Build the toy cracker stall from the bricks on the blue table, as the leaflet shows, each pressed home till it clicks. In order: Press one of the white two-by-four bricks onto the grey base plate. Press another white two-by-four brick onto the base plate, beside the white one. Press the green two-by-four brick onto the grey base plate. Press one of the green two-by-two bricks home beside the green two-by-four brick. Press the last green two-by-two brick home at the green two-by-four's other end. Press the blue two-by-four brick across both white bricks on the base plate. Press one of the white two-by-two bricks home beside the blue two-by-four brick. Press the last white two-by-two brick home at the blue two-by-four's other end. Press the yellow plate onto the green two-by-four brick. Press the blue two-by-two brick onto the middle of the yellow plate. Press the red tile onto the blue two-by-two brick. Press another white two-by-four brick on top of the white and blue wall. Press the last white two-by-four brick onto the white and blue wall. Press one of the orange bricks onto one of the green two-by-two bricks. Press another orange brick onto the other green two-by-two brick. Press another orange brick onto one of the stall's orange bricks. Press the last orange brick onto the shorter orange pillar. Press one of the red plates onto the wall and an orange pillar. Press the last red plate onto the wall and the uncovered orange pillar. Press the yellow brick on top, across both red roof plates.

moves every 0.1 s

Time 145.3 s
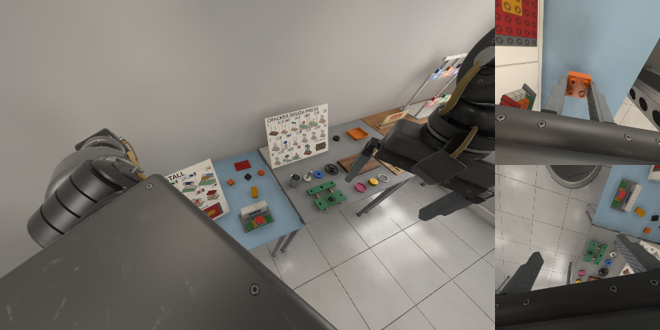C550 R561565288500600500421500562110e579466230 L448689304509600504545500411031e394588340

L553499518499502501500e560522531
L553498516500503501500
L553498515
L555498514500502501500
L554498513500502502500
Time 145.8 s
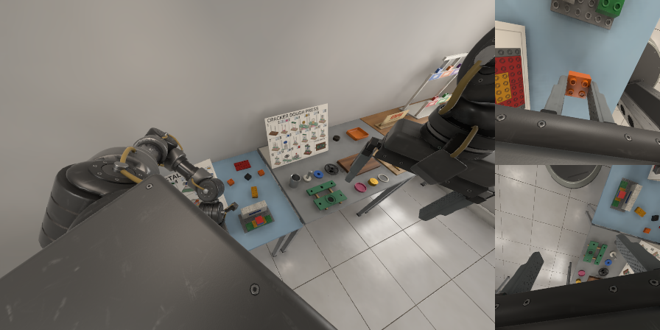C550 R561565288500600500421500562110e579466229 L476688313509600504541500409031e426597353

L554498513500502501500
L548498511500502501500
L541498509
L531499507500501500500e530497503
L519502504
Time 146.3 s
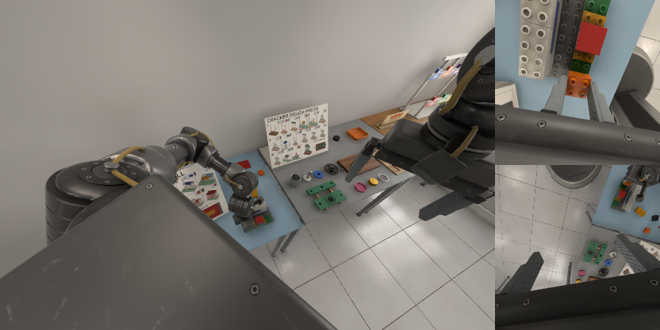C550 R561565288500600500421500562110e579466230 L499687319508600504539500408031e451598357

L510502502
hold
hold
hold
L500504500500501500500
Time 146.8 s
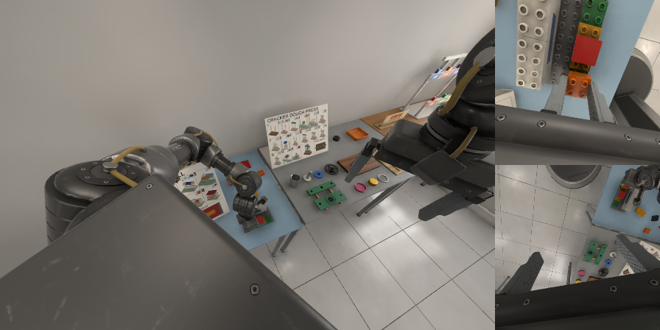C550 R561566288500600500421500562110e579466230 L502688320508600504538500408031e453598357

L499508500
L500508500500501499500
L501505500
L501503500
L500503500
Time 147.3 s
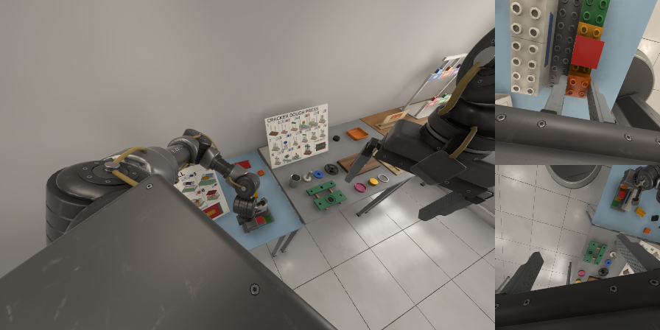C550 R561566288500600500421500562110e579466230 L502691320509600504537500407031e452600356

L500505500
L500507500
L500508500
hold
L500503500
L500500500
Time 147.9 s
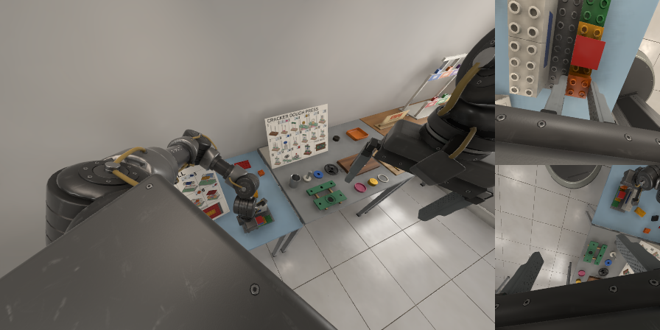C550 R561566289500600500421500562110e580466230 L502692321509600504537500407031e451600356

hold
hold
hold
L499500500500500500514
hold
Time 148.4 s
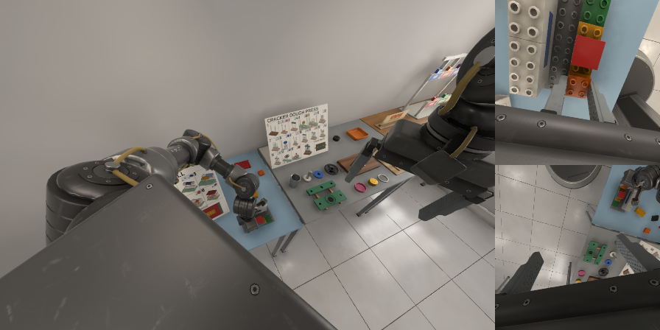C550 R561566289500600500421500562110e579466230 L502692320509600504537500407031e451600356

hold
hold
L500498500
L501491500
L501483503
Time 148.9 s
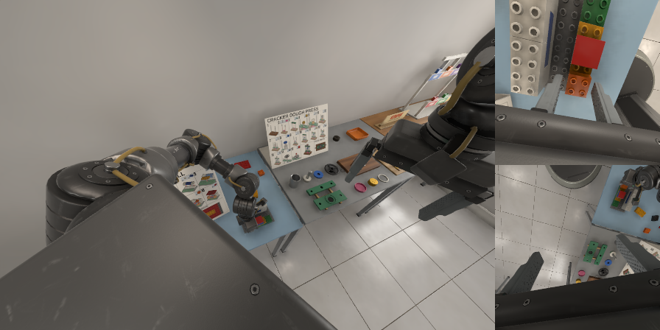C550 R561566288500600500421500562110e579466230 L502690320509600504537500407045e451600356

L503474511500499500500
L505469521500499500506
L508476534500499499500
L510485546500498499500
L510495553501498499500
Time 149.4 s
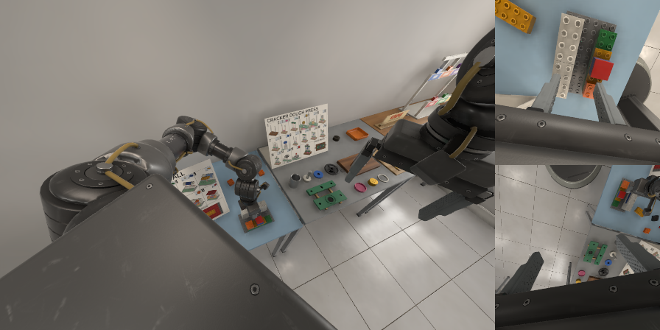C550 R561566289500600500421500562110e579466230 L505678334510599504539500408051e449589362

L511501553
L512503554501499498500
L512503554501498498500
L511503554e505491504
L511503553501499499500
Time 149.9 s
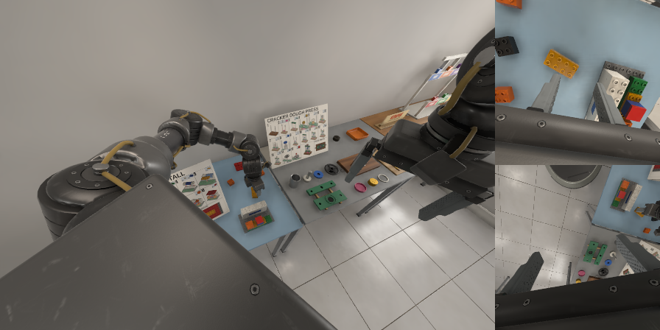C550 R561565288500600500421500562110e579466230 L511679363512599505542500409051e448584364

L511503553501498498500
L512503554501498498500
L512504552501498498500
L511507550
L509511545501499499500
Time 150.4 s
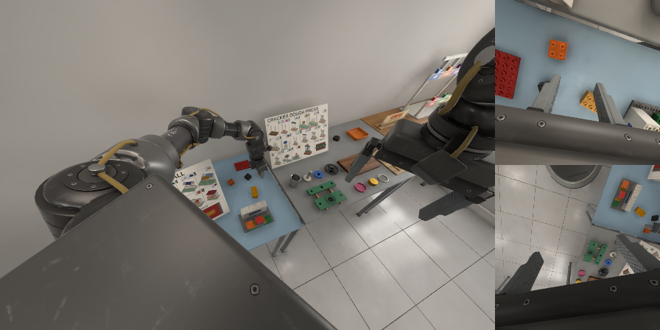C550 R561565288500600500421500562110e579466230 L516682391515599506544499410051e458583364

L508515536501499499500
L505517522
L503516510501499500500
L501510503
L500504500
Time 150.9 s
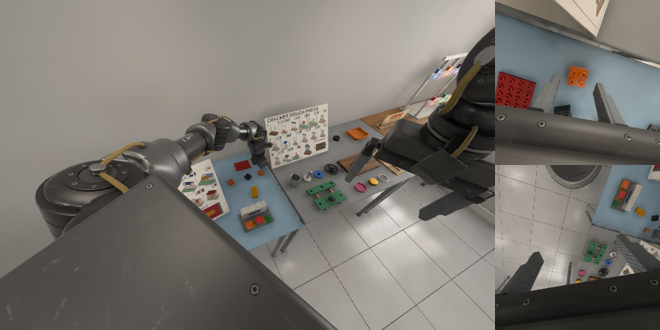C550 R561565288500600500421500562110e579466230 L519689402515599507545499411051e471587360

L499501499501500500500
hold
hold
L502507500
L503514500
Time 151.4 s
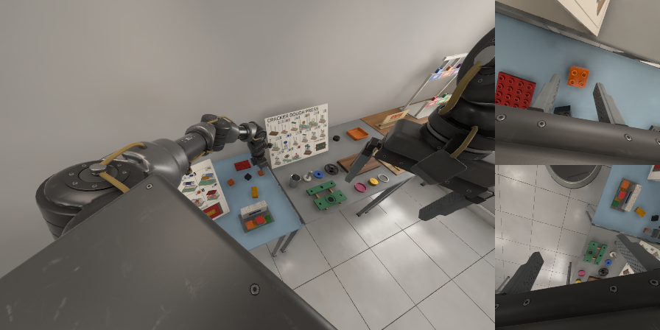C550 R561565288500600500421500562110e579466230 L519690402516598508545500411051e471588360

L502519500
L502518501500500500466
L500514500
L500508500
hold
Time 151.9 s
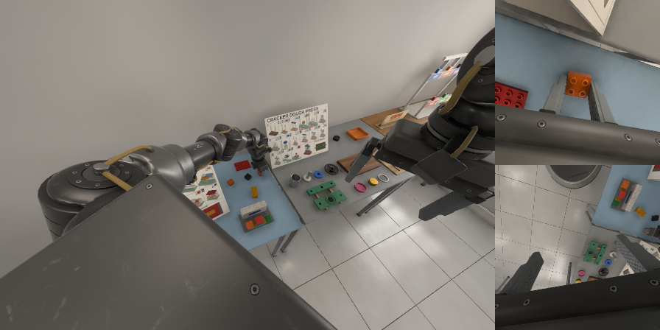C550 R561565288500600500421500562110e579466230 L519698402515599507545500411031e480594355

hold
hold
hold
hold
hold
L500493499
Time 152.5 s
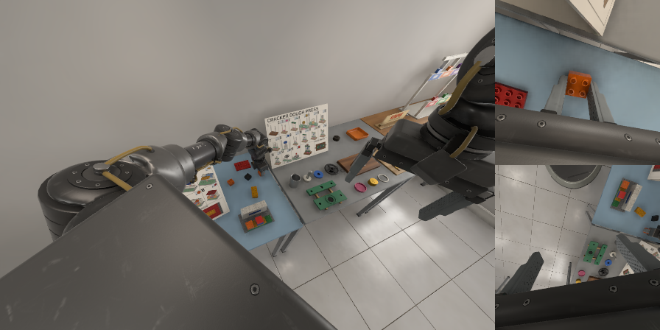C550 R561565289500600500421500562110e579466230 L520698402515599507545500411031e480594355

L500483496
L501471489
L501464478500501500500
L502467463500502500500
L503476451
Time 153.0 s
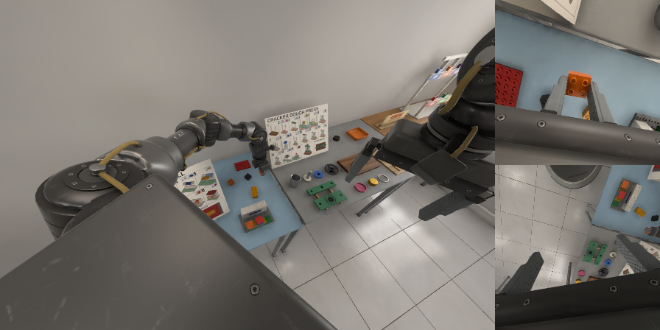C550 R561565288500600500421500562110e580466230 L521683390515598508544501410031e462585363

L504486445499502500500
L504492443499502500500
L504494442499502500500
L504494441499502500500
L504494441499502500500e505504498
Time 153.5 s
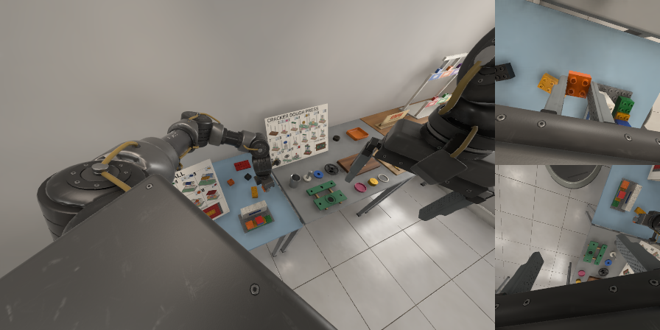C550 R561565288500600500421500562110e579466230 L523678360516598507541500409031e455586363

L503495441499502500500
L504497443500502500500
L504502444500502501500
L503513454
L502522466499501500500
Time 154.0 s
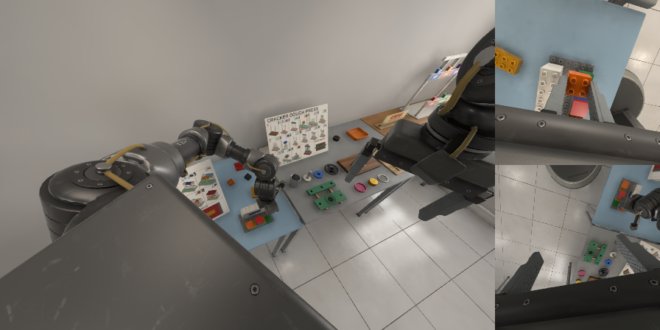C550 R561566289500600500421500562110e579466230 L524681333516599507538500408031e463592360

L501524481499501500500
L500520492
L500511498
L500503500
hold
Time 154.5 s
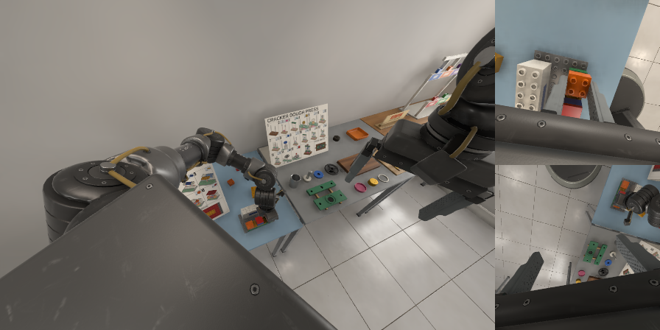C550 R561566288500600500421500562110e579466230 L525687329516599506538500407031e464598356

hold
L499504500
L499508500
L498508499
L499505499
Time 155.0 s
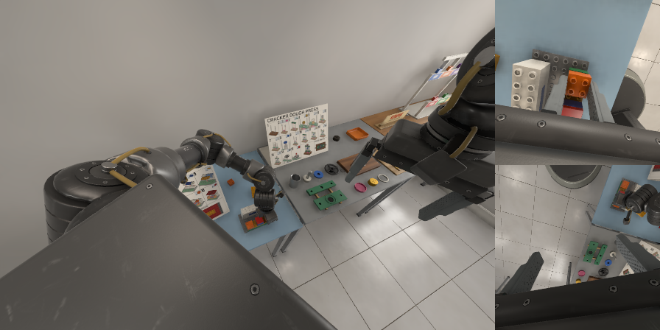C550 R561566288500600500421500562110e579466230 L524690329516599506538500407031e463599355

L499503500
L500503500
L500505500
L500507500
L500508500
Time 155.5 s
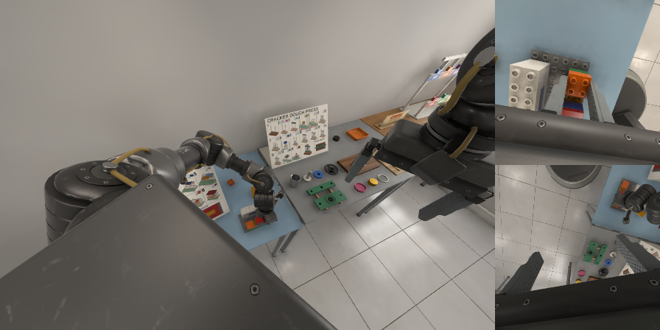C550 R561565289500600500421500562110e580466230 L524691329516599506538500407031e463600355

L500507500500500500500
L500504500
L500500500
hold
hold
hold
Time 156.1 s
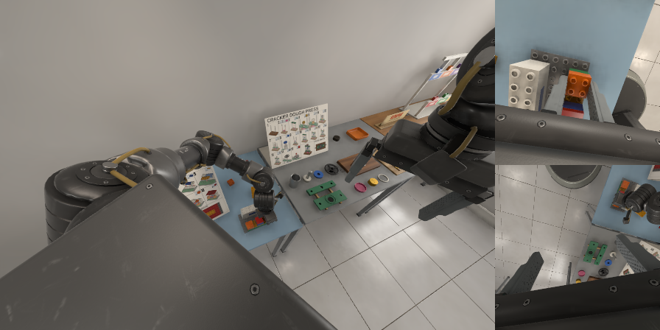C550 R561566288500600500421500562110e579466230 L524691329516598506538500407031e463600355

L500500499500500500514
hold
hold
hold
L500498500
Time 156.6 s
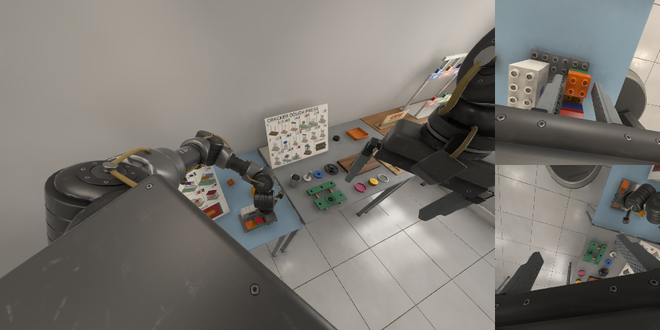C550 R561565288500600500421500562110e579466230 L524692329516599506538500407045e463600355

L500491500
L499482501
L495470505500499501500
L490463511499497502506
L480469523499495503500
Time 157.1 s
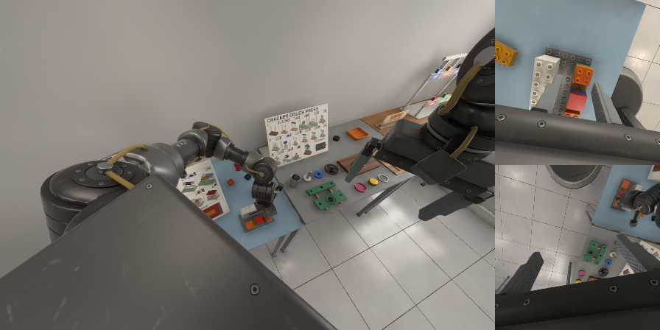C550 R561566289500600500421500562110e579466230 L521678332515599506540500408045e462594359

L469483534499495504500
L463498540498495504500
L462508542498494503500
L462513542498494503500e463489503
L464513541499495503500
